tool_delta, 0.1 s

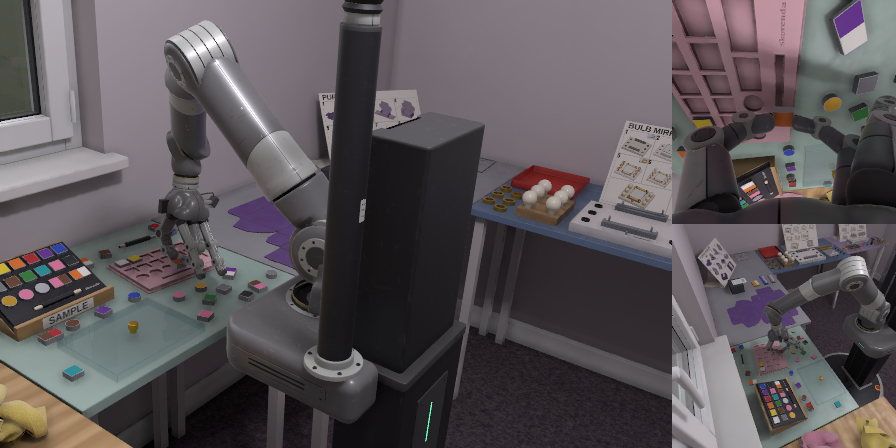R -319 711 1415, -6 98 -17, 75 -7 -66, 19, tips 0 -23 158, 30 118 163, 0 19 160, -30 118 162. Base. Camera 756, 3 39 92, 100 -7 0

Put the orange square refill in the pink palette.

R500449497501500496497t500500499i500503498m500498499r500500500 B500500500
